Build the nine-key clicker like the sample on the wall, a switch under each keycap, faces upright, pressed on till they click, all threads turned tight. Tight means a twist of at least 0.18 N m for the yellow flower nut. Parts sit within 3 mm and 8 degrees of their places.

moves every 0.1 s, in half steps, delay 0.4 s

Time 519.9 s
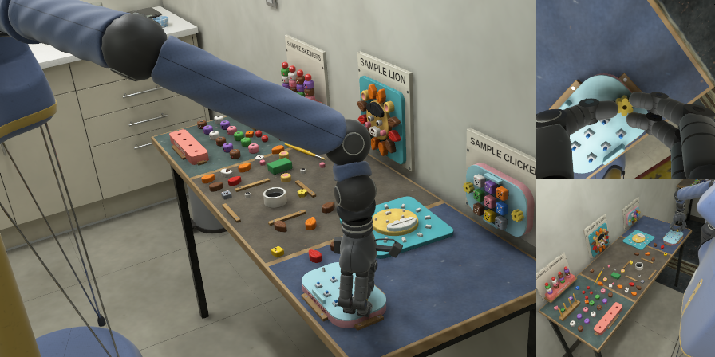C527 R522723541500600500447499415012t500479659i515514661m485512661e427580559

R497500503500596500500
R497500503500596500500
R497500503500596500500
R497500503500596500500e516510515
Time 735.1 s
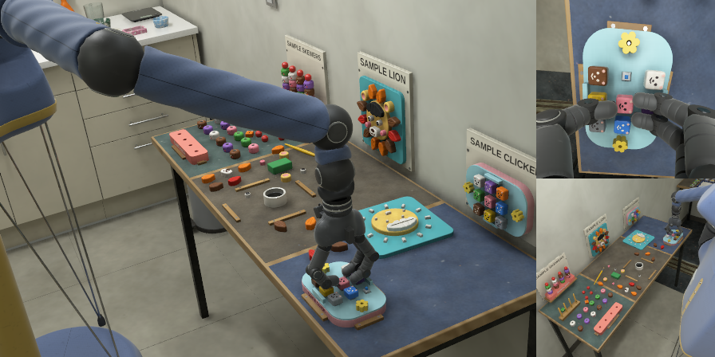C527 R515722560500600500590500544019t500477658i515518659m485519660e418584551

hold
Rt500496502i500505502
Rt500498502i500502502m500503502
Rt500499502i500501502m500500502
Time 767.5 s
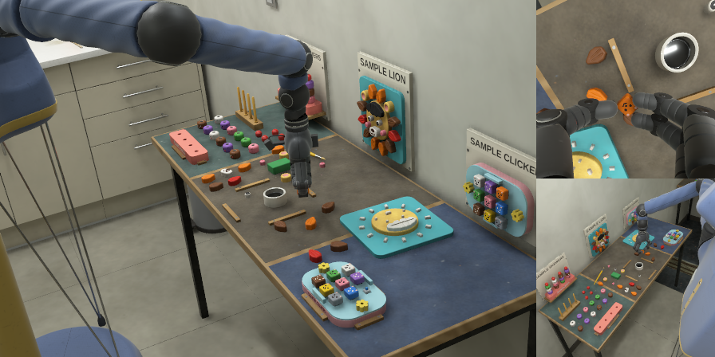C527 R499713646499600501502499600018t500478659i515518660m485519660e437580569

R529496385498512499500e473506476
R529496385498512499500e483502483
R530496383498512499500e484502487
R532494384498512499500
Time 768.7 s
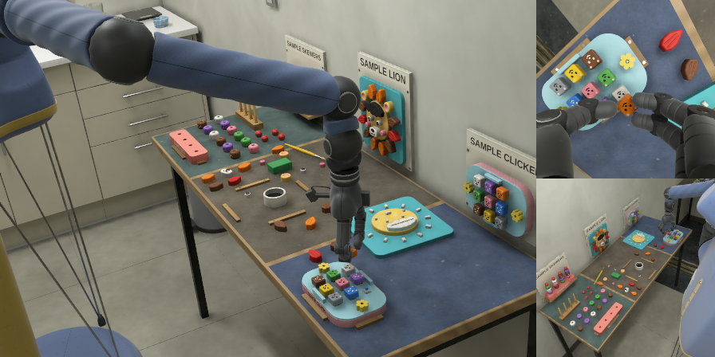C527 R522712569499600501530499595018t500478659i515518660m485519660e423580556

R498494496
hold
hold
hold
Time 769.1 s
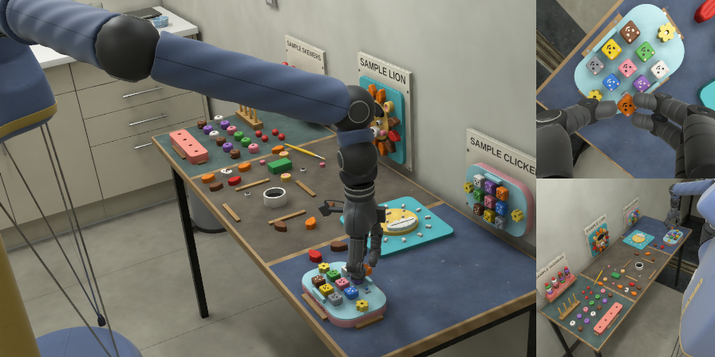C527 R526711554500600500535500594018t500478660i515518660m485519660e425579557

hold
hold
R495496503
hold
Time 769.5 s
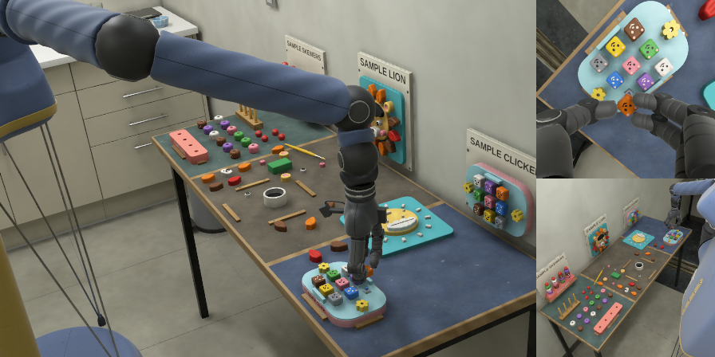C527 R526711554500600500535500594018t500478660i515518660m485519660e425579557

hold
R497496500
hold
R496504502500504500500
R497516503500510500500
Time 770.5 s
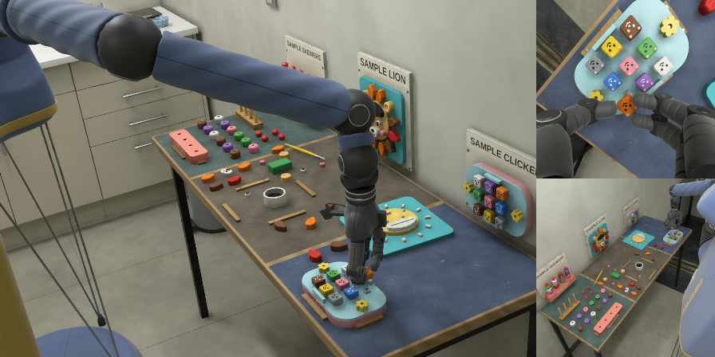C527 R526715555500600500540500592018t500478660i515518660m485519660e427580559

R496506499
R496506502
R496506502
hold
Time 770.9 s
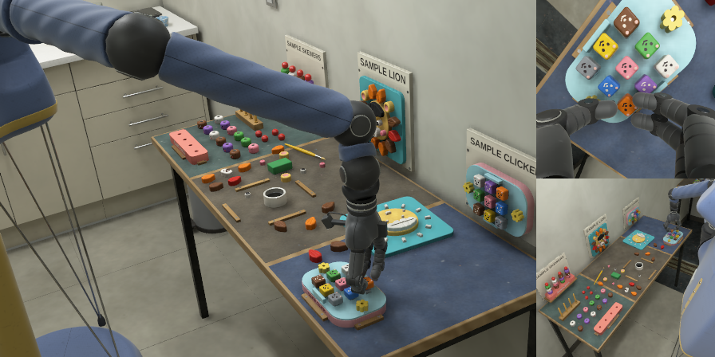C527 R526720555499600500542500591018t500478659i515518660m485519660e429580560

R497502500
hold
hold
Rt500508496i500496499m500495497
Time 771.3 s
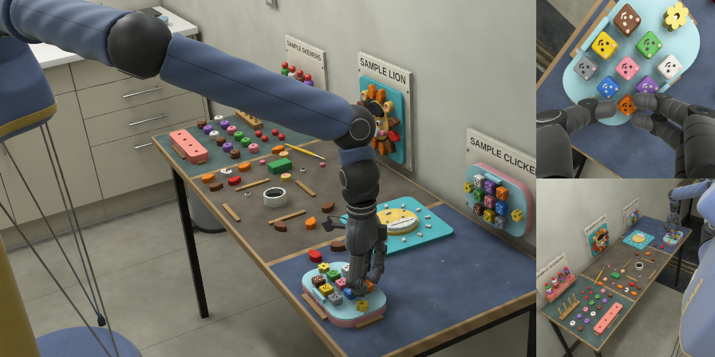C527 R526721555499600500542500591018t500477659i515518659m485518660e429580561

Rt500503499i500498500m500498499
R496500499t500499500i500501500m500501500
Rt500498499i500502500m500502500
Ri500503500m500503500
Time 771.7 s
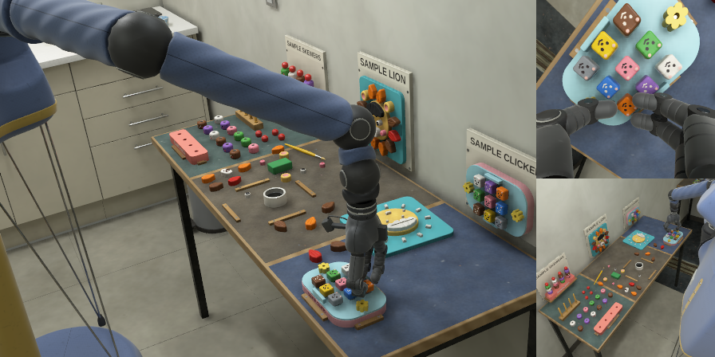C527 R526721555499600500542500591018t500477660i515518659m485518660e430580561

Rt500498500
R496496502
R496494502i500502502
R497490500i500503502
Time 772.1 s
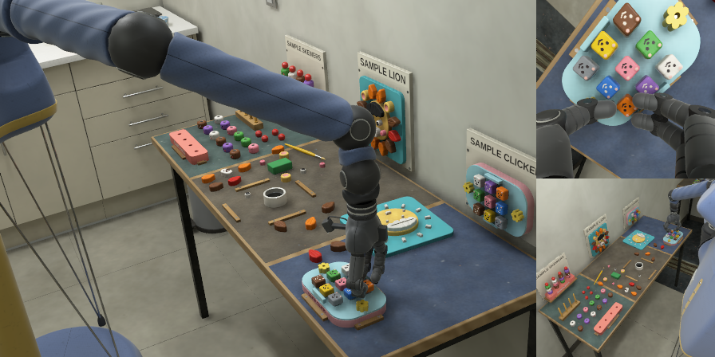C527 R526722555499600500542500591020t500476659i515518658m485519660e430580561

R497482500i500503502
R498476506503502500500t500501500i500501501
R507482523516502493500
R514490540527500486500t500502499
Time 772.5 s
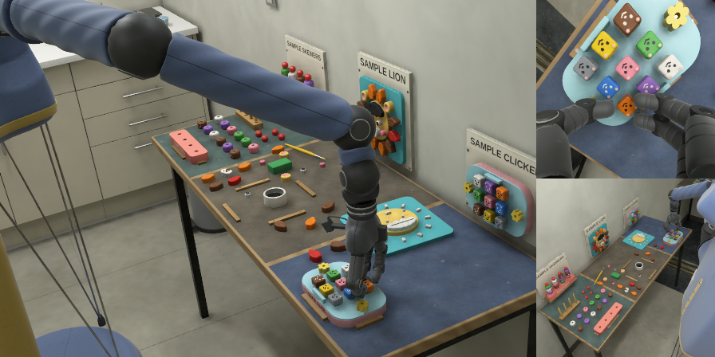C527 R526721555499600500542500591023t500475659i515520659m485521660e429580561

R510498529522500489500
R501506511
R497514503
R496520499
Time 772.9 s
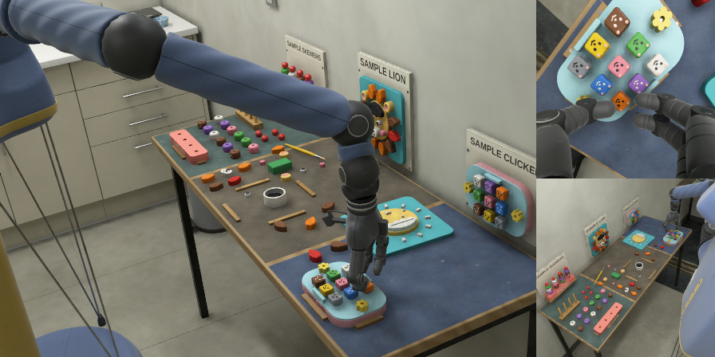C527 R528718559503600508542492590023t500475659i515522660m485521660e427580559

R495528496
R494538498t500498504
R497534500t500496506
R497532503t500494508
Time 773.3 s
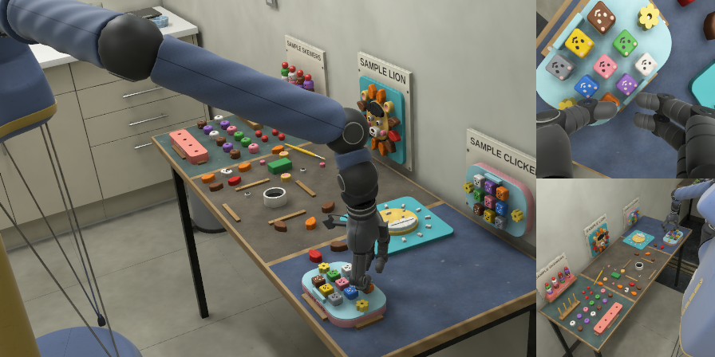C527 R529720561506599514542485590021t500478656i515521660m485521660e426580558

Rt500492510
Rt500490512
R499528507t500488514i500497500
Rt500484515i500498499m500502500
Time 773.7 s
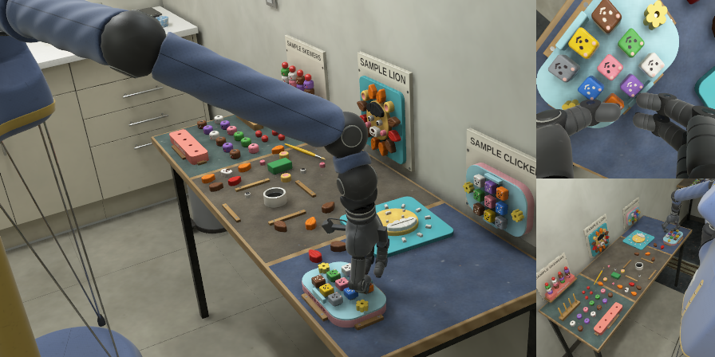C527 R529722560505599513542486590017t500483651i515524660m485521660e429580560

R499514507t500472515i500508499m500510500
R499490507t500460519i500519508m500518509
R497474503t500453519m500516509
R493468497t500457514i500510507
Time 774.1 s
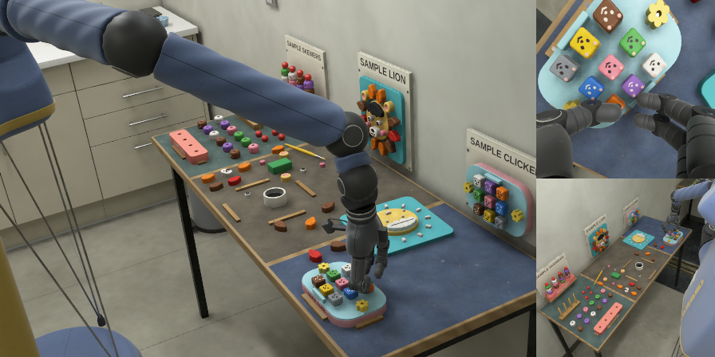C527 R529722560505599512542487590016t500483651i515523661m485521660e429580561

R485466493501500498500t500468507i500502502
R481460495499500502500t500488501
R471430497492500504500t500517497
R458402494485500506500t500522497
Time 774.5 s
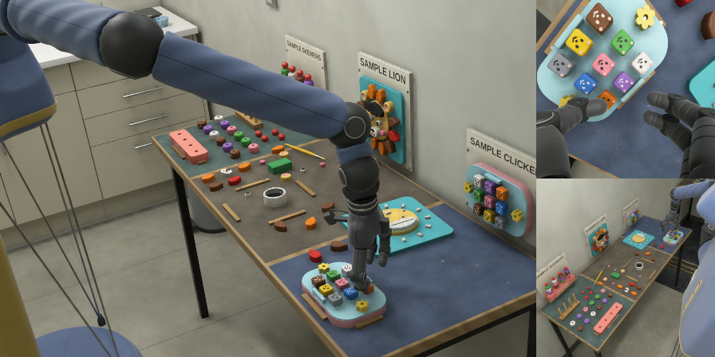C527 R530716561505599513542486590069t500448670i515541669m485539668e426579558

R458404494484500507500t500519496
R470432496488500508500
R484468497
R494490498497500503500
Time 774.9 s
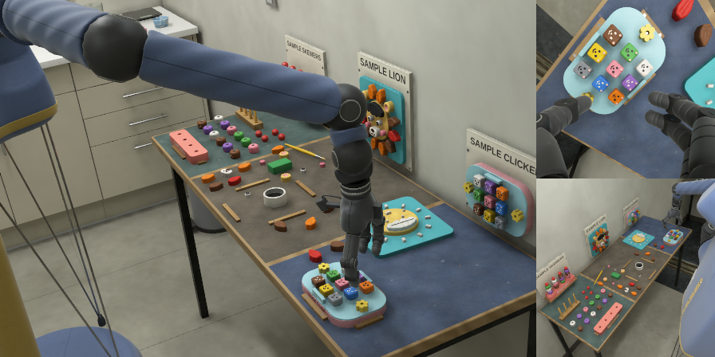C527 R524703559503600506542493590069t500448670i515541669m485540669e417576551

hold
hold
hold
hold
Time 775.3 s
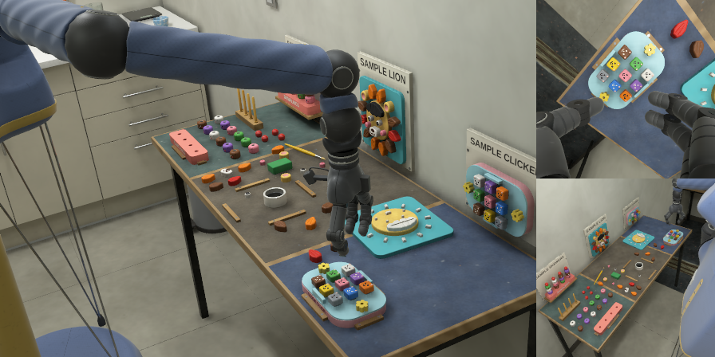C527 R520694558500600500542500591060t500458667i515541669m485540669e415575549

hold
hold
hold
hold
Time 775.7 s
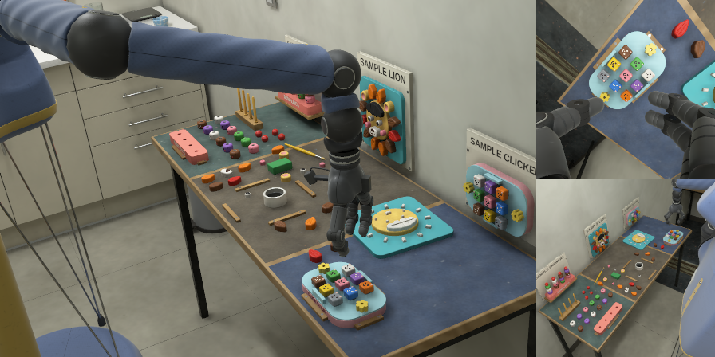C527 R520694558500600500542500591060t500458667i515541669m485540669e415575549

hold
hold
hold
hold
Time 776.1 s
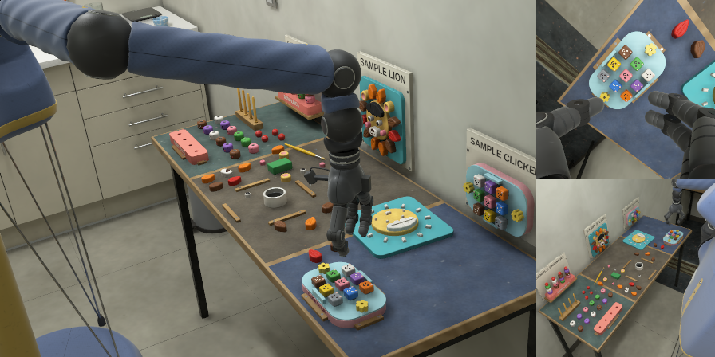C527 R520694558500600500542500591060t500458667i515541669m485540669e415575549

hold
hold
hold
hold
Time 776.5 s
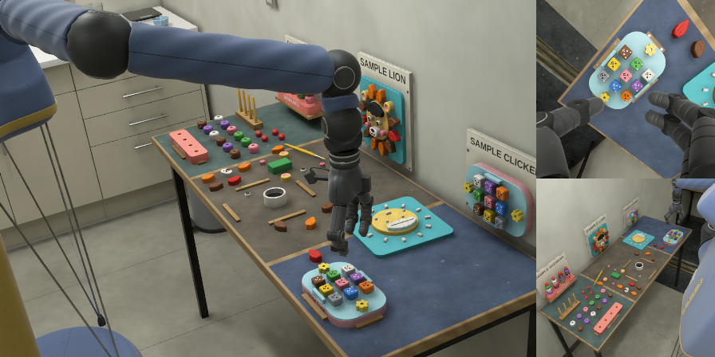C527 R520694558500600500542500591060t500458667i515541669m485540669e415575549

done
